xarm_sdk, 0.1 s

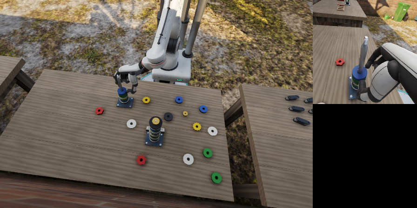R 442 -241 132, 37 -20 -91, -46 -89 0, 28, tips 23 33 157, 23 100 160, 9 64 89, -14 61 80, -31 59 73. Base. Camera 922 -24 853, -49 -2 -87, -11 99 4
arm.set_servo_cartesian([442.3, -240.7, 131.6, 180.0, -25.0, -27.6])
arm.set_gripper_position(172)
arm.move_thumb(23.2, 33.1, 157.5)
arm.move_index(22.9, 100.3, 159.7)
arm.move_middle(8.9, 63.9, 88.9)
arm.move_ring(-14.2, 61.3, 79.6)
arm.move_little(-31.0, 59.4, 72.5)
base.move(0.0, 0.0, 0.0)

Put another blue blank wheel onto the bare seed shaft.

arm.set_servo_cartesian([425.9, -213.8, 142.2, 179.9, -25.1, -25.8])
arm.set_gripper_position(191)
arm.move_thumb(21.6, 30.5, 161.1)
arm.move_index(22.0, 102.2, 162.5)
arm.move_middle(8.9, 62.9, 92.3)
arm.move_ring(-14.3, 61.5, 81.5)
arm.move_little(-30.7, 59.4, 74.1)
base.move(0.0, 0.1, 0.0)
